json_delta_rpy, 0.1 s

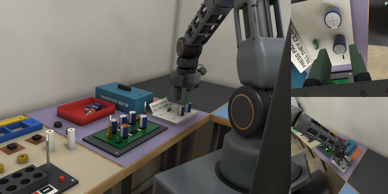R 431 -134 77, 1 0 -100, -96 -29 0, 33. Base. Camera -208 537 378, 75 -58 -32, -59 -80 7

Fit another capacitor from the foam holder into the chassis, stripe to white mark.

{"arm": {"position": {"x": 0.5, "y": -0.9, "z": -6.0}, "rotation": {"roll": -0.2, "pitch": 0.5, "yaw": 0.0}}}
